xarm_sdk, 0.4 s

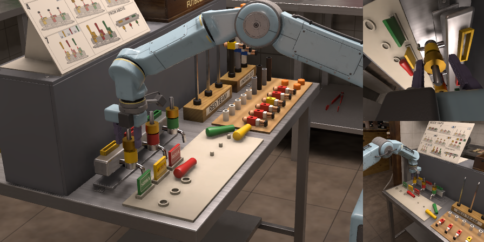R 733 111 112, 0 -1 -100, 100 -8 0, 47. Base. Camera 8 1260 741, 42 -82 -39, -89 -44 -4
arm.set_servo_cartesian([733.1, 111.4, 111.8, 180.0, 0.5, 85.4])
arm.set_gripper_position(554)
base.move(0.0, 0.0, 0.0)

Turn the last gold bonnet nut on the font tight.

arm.set_servo_cartesian([736.6, 100.8, 111.8, 180.0, 0.5, 117.8])
arm.set_gripper_position(561)
